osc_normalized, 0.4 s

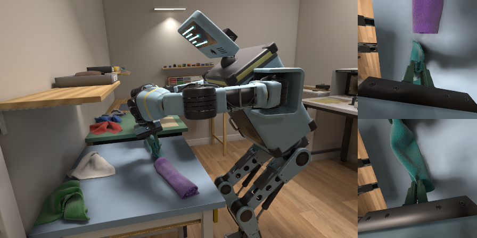R 532 -70 829, -16 22 -96, 99 0 -17, 4. L 520 90 820, -25 -11 -96, 97 -1 -26, 16. Base. Camera 566 949 1162, -17 -95 -25, -98 19 -5

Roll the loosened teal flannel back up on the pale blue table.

[0.194, -0.001, -0.066, -0.010, 0.247, 0.000, 1.00, 0.106, 0.001, -0.081, -0.002, 0.297, 0.012, 0.75, 0.000, 0.000, 0.000]
